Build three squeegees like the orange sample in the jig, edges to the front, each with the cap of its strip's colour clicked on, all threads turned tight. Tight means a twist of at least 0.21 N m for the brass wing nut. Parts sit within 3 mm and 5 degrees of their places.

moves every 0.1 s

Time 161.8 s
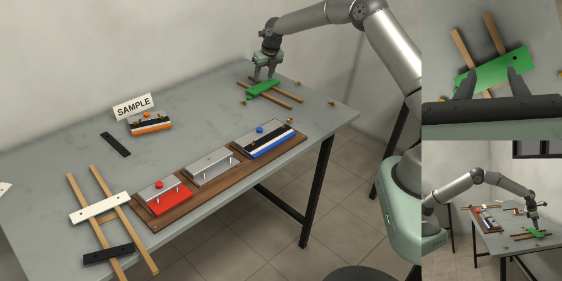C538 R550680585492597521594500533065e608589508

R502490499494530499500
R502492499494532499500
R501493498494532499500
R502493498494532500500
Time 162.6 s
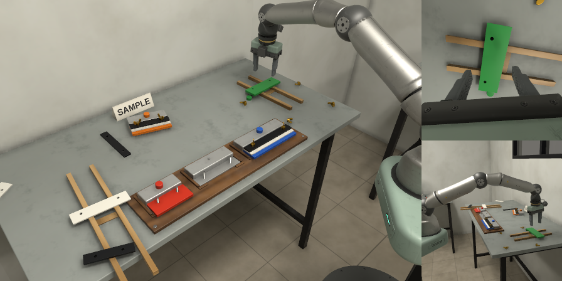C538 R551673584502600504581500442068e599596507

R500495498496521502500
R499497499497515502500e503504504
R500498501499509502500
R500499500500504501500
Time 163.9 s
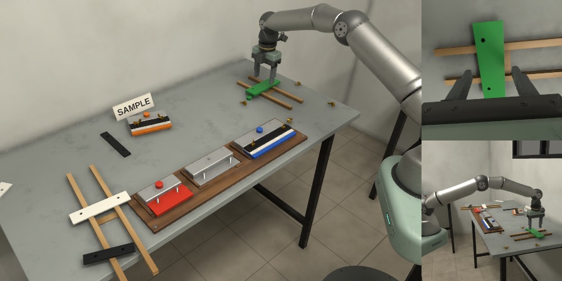C538 R551683583500600500568500426068e599600510

R500519500
R500513500
R500505500
R500501500
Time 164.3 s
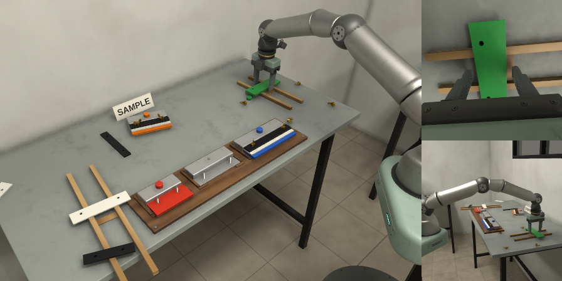C538 R551689583500600500568500426068e598603510

hold
R500500500500500500460
R500500500500500500460
R500500500500500500460
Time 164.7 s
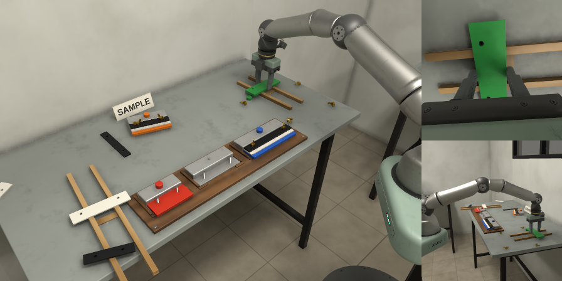C538 R551689583500600500568500426049e598603510

R500500500500500500490
R500500500500500500490
R500500500500500500490
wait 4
R500493499
R499486496
R494481484
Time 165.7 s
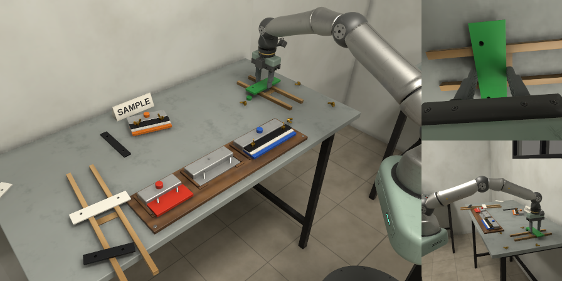C538 R551686583500600500568501426049e599601510

R489482471
R484486457500501500500
R481493447e496464475
R480496443e495468474
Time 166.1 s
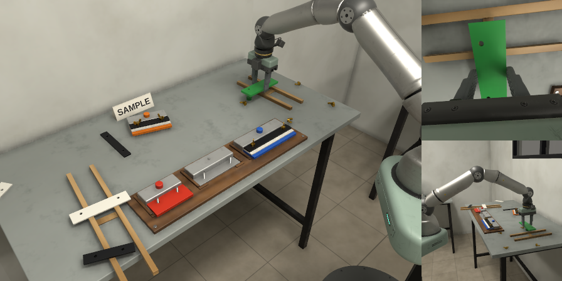C538 R546680568500600501567501426049e597585500

R480496443e493472473
R480496443499501500500e492475473
R480497443e492479473
R479497443e492481472
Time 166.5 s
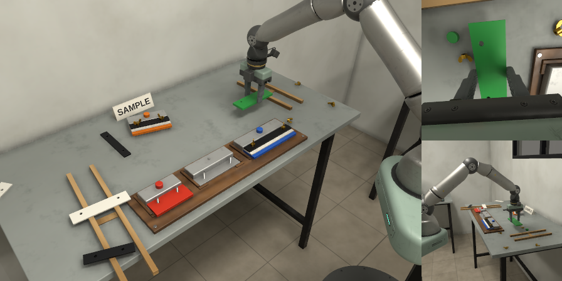C538 R536679540500600500566500425049e594573488

R479496443e491483472
R480496444e491485473
R480497444500501500500e492488474
R480497443
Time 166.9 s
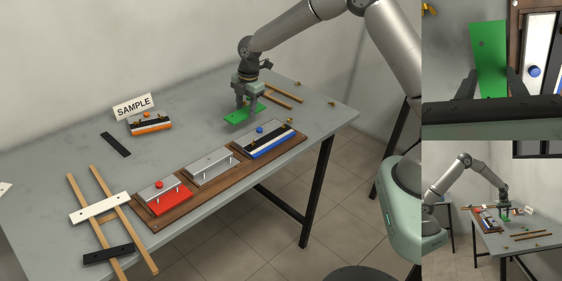C538 R526677514500600500566500425049e590567475

R479496443
R479496443
R479496443
R480497443499501500500
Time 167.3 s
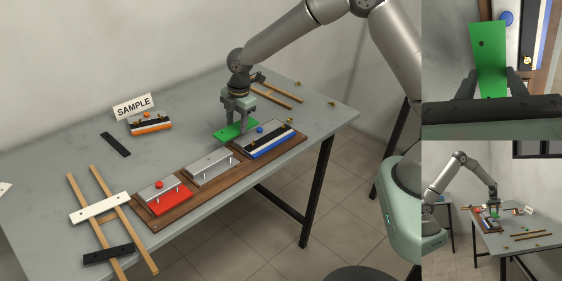C538 R517676489500600501566501425049e586563463

R480496444e491498478
R480496445e491499479
R481497447e490501478
R484502455e489504481
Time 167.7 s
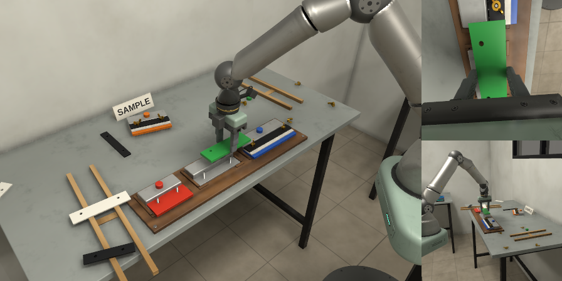C538 R508674464500600500565500424049e581563452

R488506467e489505487
R493510481e491506493
R497511492e494505498
R500507499
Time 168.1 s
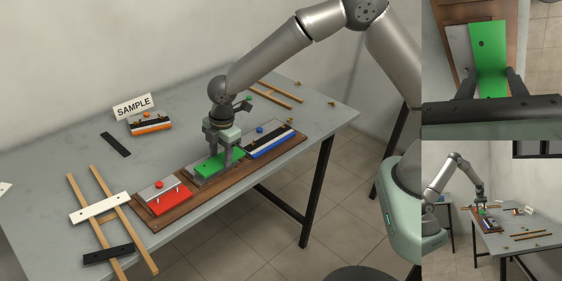C538 R505678454500600500565500424049e577565449

hold
hold
hold
R500503500
R499507499
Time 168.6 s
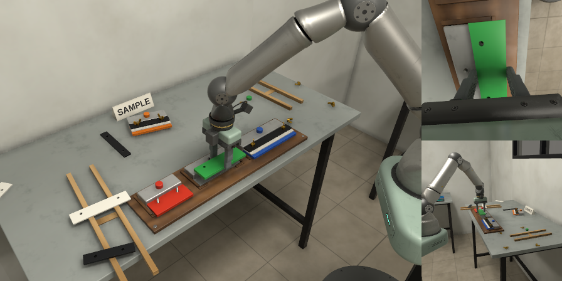C538 R505679455500600500565500424049e577566449

R499509499
R500508500
R501507500
R500506500
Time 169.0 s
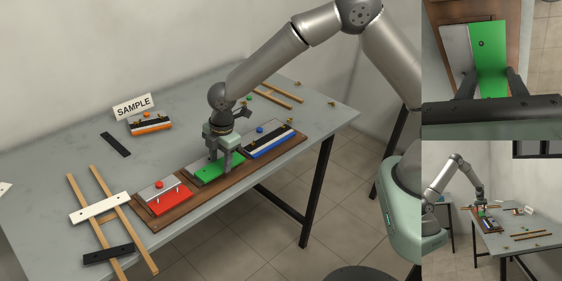C538 R505683454500600500565500424049e575567449

hold
hold
R500500500
hold
R500500500500501500510
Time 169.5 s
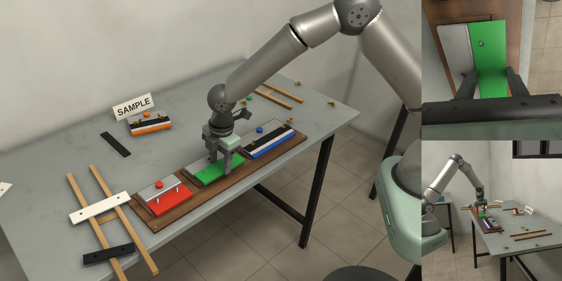C538 R505684454500600500565500424049e575568449

hold
R500500500500500500500
hold
R500499500
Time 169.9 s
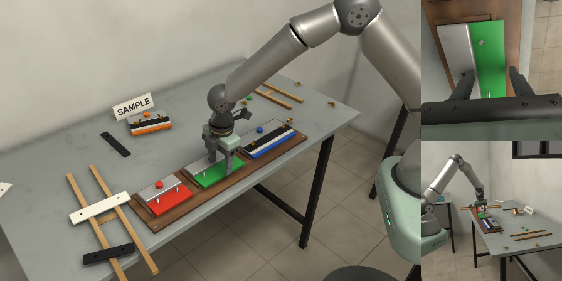C538 R505684454500600500565500424059e575568449

R500494500
R497489499499500501500
R485486494497501503500
R471487488496501505500
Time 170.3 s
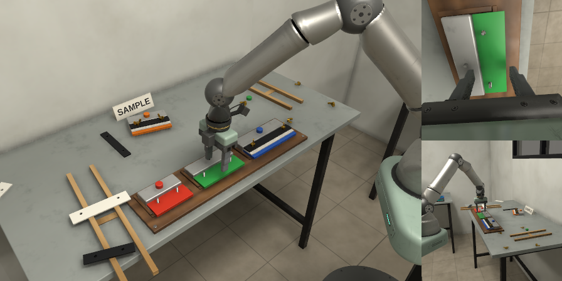C538 R500679452497600497564500423059e576567449

R458492482494501508500
R449497478491502511497
R444500477490503512500e481524509
R443500477491503512500e480527509
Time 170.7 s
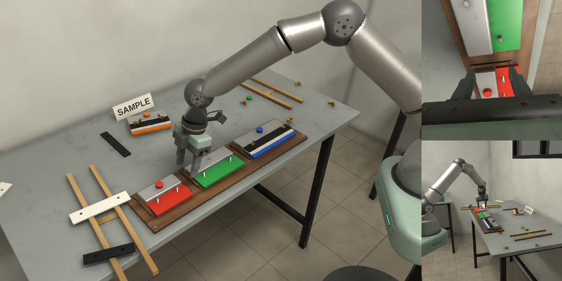C538 R477678443481597485561500421056e569575451

R443499477491502512500e480529505
R443499477491502513500
R443499477491503513500
R444499477491503513500
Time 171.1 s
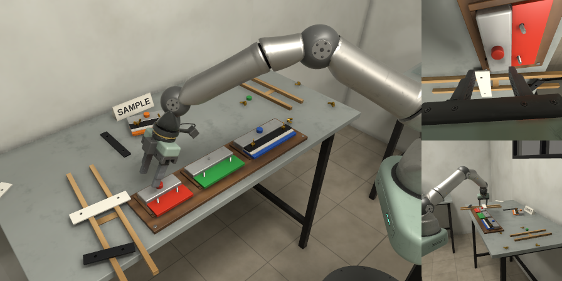C538 R452677433463589473558500419056e559589451

R445499478491502513500
R449499479492502512500
R457498483493502510500
R467499487495502508500
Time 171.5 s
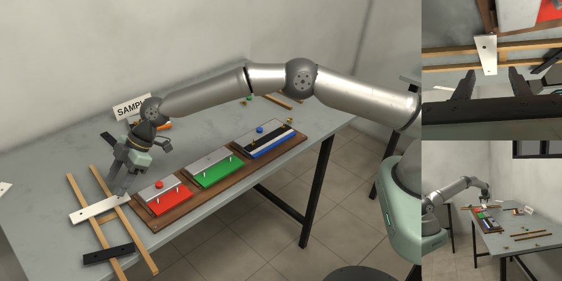C538 R432676425449579465556500417056e551607448

R477499491497501506500
R486500494498501504500
R494500498
R498500500
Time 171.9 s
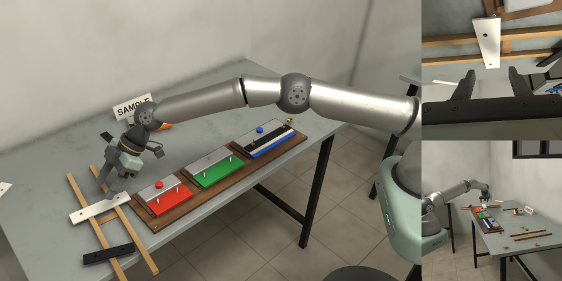C538 R427676423445576464555500417056e548616445

hold
hold
R500506499
R499514499
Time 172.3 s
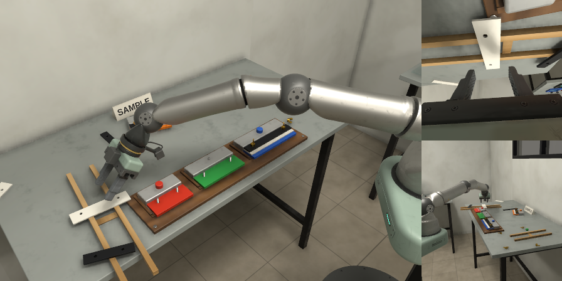C538 R427678422445576464555500417056e548616445

R498523499
R498526499
R499521499
R500514499
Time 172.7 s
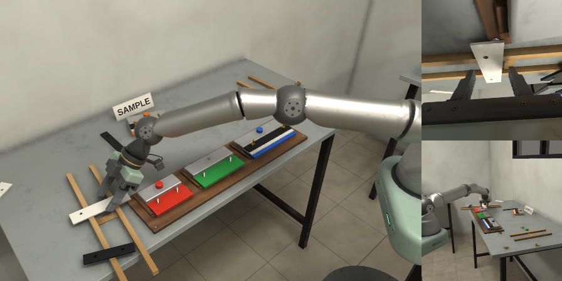C538 R426688422445576464555500417056e547623444

R500507500
hold
hold
R500499500500500500460
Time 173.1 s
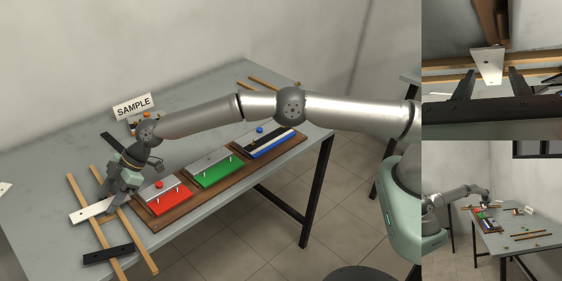C538 R426689422445576464555500417056e547624444

R500500500500500500460
R500500500500500500460
R500500500500500500490
R500500500500500500490
R500500500500500500490
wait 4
R500494500
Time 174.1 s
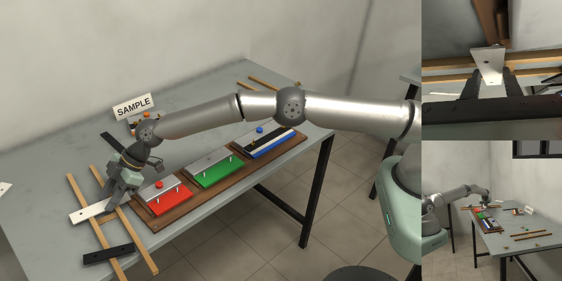C538 R426689422445576464555500417037e547624444

R502486501
R508476504
R517471507500499500500
R530476514500498500500e520448531
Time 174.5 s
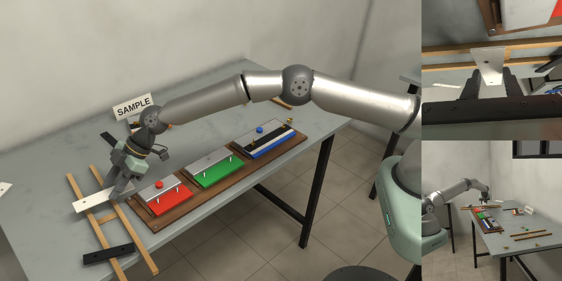C538 R430680424445575464555500417037e550612448

R543486519
R550493522499498500500
R553497522500497499500
R553499523500497499500
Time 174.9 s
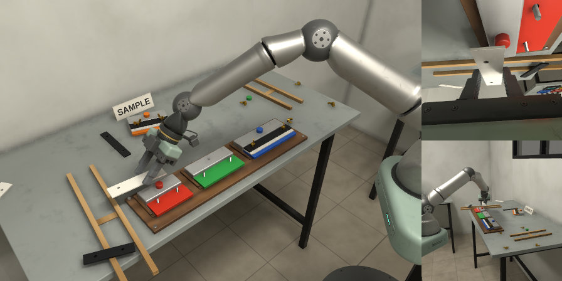C538 R454675434446575462558501419037e563590464

R553499523500497499500
R553499524500497499500
R553499524500497499500
R553499523499497500500e540486534
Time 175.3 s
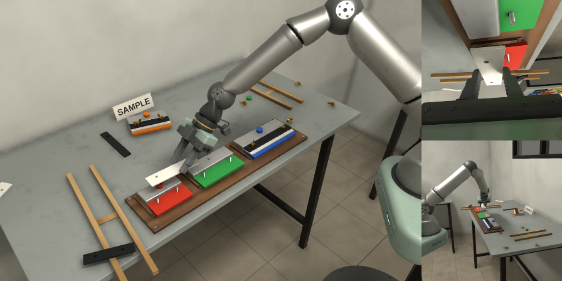C538 R477675444448576460561501421037e579579478

R553499523499497500500e542489534
R551499523e541490529
R548499522500498499500
R540503518500498499500
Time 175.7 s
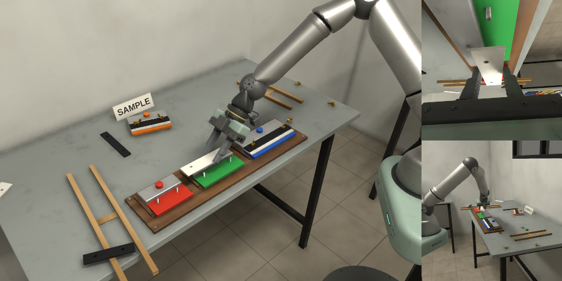C538 R499674454449576459564501423037e597574491

R530508513499498500500
R517511508
R506511504
R501508500
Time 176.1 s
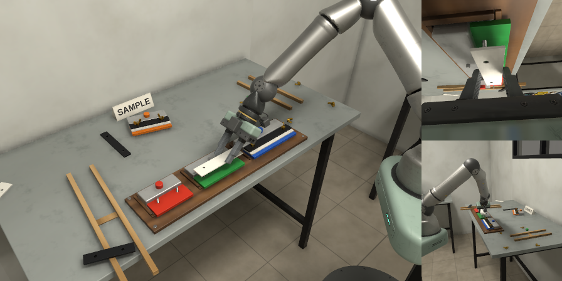C538 R506678457450575457565500424037e604576496

hold
hold
hold
R500504501
R500508501
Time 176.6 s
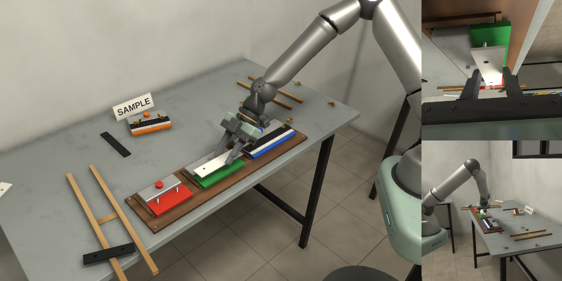C538 R506679457450575458565500424037e603577497

R499508500
R500507500
hold
R500501500
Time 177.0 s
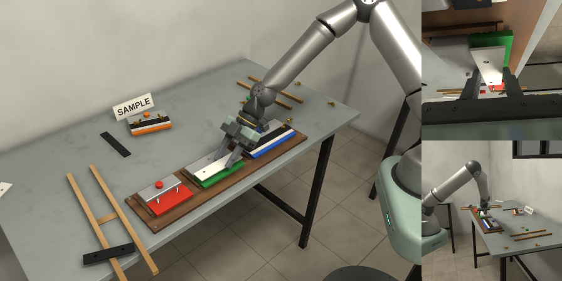C538 R506682457450575458565500424037e602579498

hold
hold
R500500500500500500510
hold
R500499500
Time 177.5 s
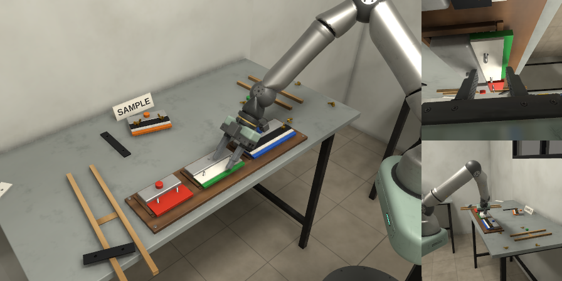C538 R506682457450575458565500424047e602579498

R500493501500499500500
R498488501501498499500
R491487503504492496500
R484489505507485493500
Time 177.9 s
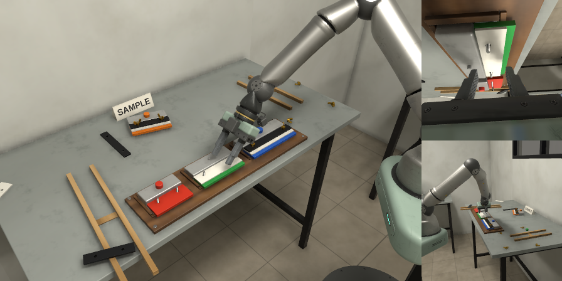C538 R504678458454578457569500428047e600575494

R476494508511479491500e466503477
R472499511514475490460
R469503513517473490460
R468502513518472492468
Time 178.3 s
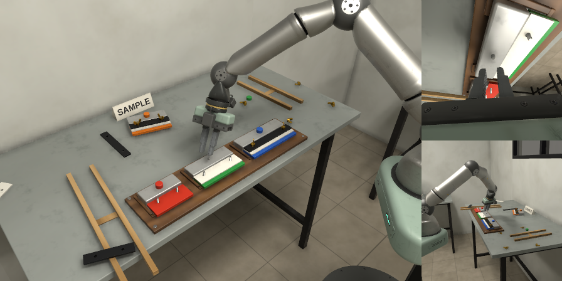C538 R492677463482591462591500457004e583580484

R467501514519472494500
R467501515520472496500
R466501515520472498500
R464501516520472500500
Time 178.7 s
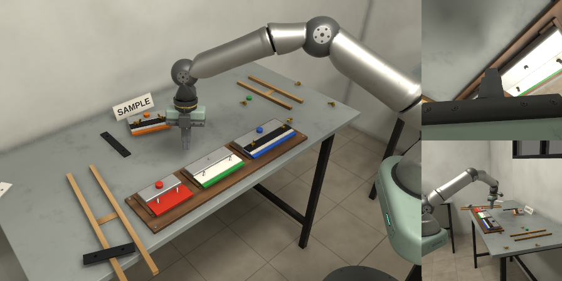C538 R478677469500599487600500500000e564593471

R463501516520472503500
R462500515519472505500
R461500516519472507500
R459500516518472509500
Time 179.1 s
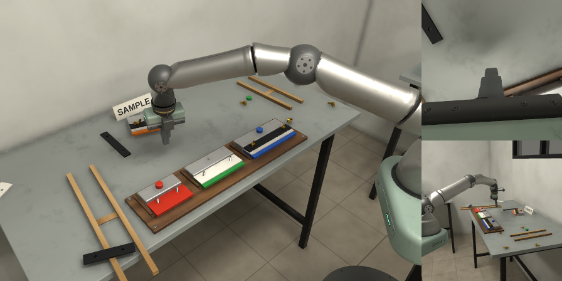C538 R461677476493599515591500541000e554605459

R459499514517472511500
R458499514516471513500
R457499513514471514500
R457498512512472516500e501508511
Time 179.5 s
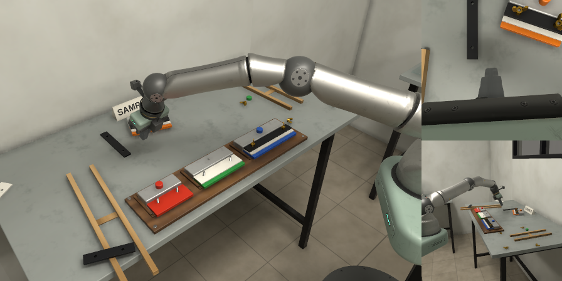C538 R443676482467590529565499576000e552611456

R459498510510473517500
R463499509508474516500
R468503507506478514500
R476507505504484511500
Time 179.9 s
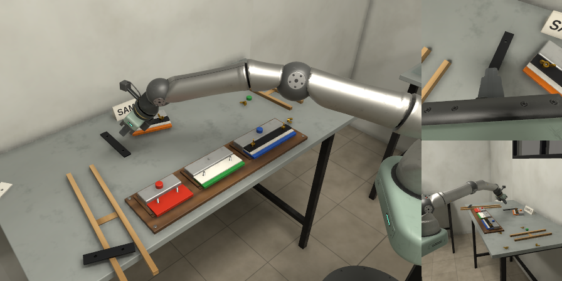C538 R427676486438575522533499594000e552618462

R487510503502491507500
R495511501500496504500
hold
R500503501
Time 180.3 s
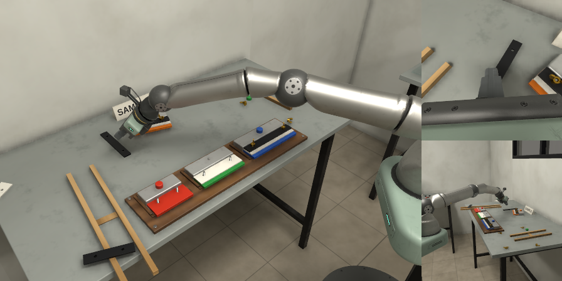C538 R423680486432571518525500597000e552622463

hold
hold
R500504499
R501510499500500499500
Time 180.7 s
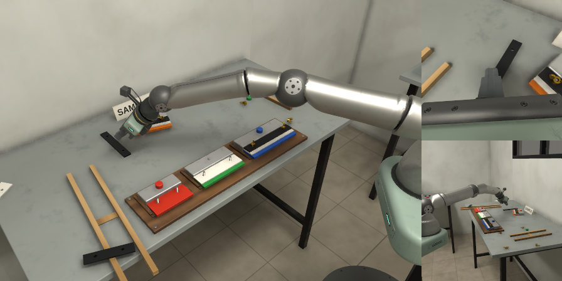C538 R423681487431571518525500597000e552623464

R502517499
R502520499500500499500
R501518499
R501514499
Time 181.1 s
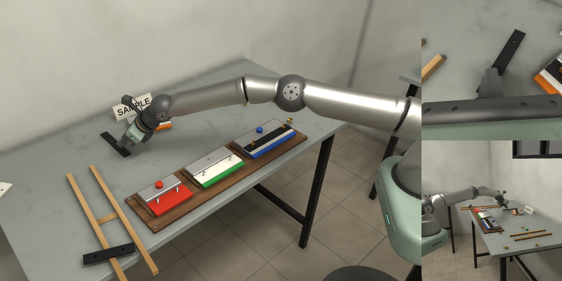C538 R424689486433572518525500597000e551627463

R501510500
R500507500
R500506500
R500506499499500499500
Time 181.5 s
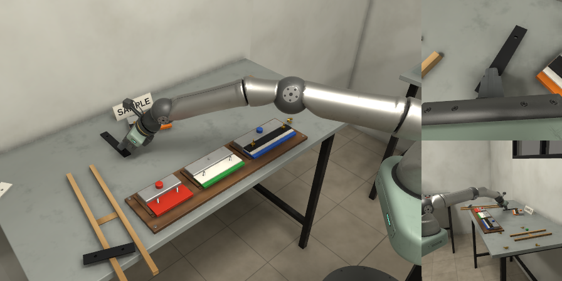C538 R424690486432571518525500597000e551628463

R503506498499500498500
R508506496499500496500
R517506492499500494500
R524506489498500492500
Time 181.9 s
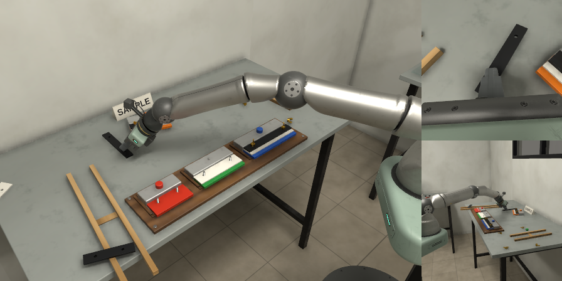C538 R427691484435574517525500597000e552622465

R529506488498500491500
R530505488497500490500e508474509
R530505487497500489500e510478508
R530505488497500490500e508480507
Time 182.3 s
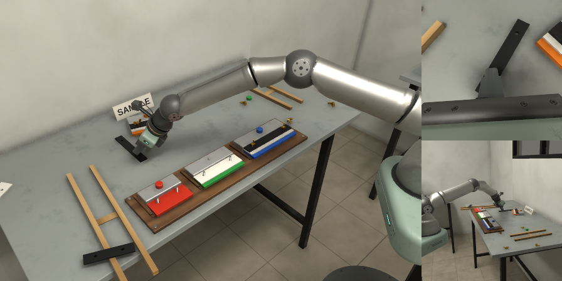C538 R439691480445582514525500597000e556610468

R530505486498500490500
R530505487498500490500
R530504487497500490500
R529504488497500490500
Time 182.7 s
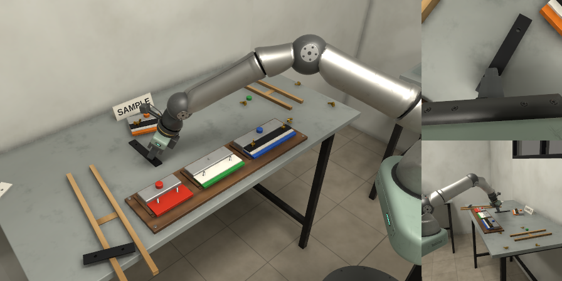C538 R450691475454588512525500597000e560601469

R526504488498500491500
R523504490498500492500
R518503493498500494500
R511503496
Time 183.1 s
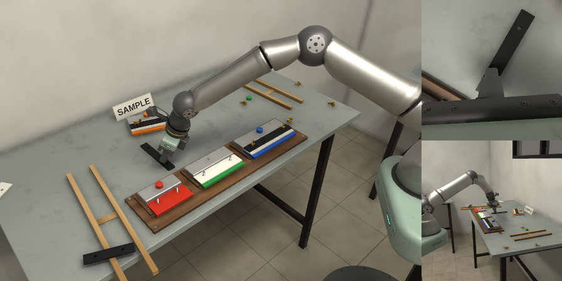C538 R461691470465593509525500597000e562596469

R506503497
hold
hold
hold
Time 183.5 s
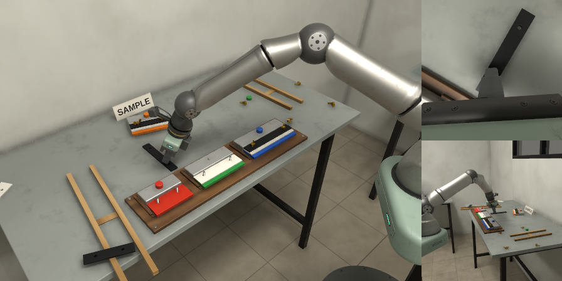C538 R463691469466594509525500597000e563595469

R500497500500500498500
R500490501500502498540
R497481503499509498540
R494476507498517496529
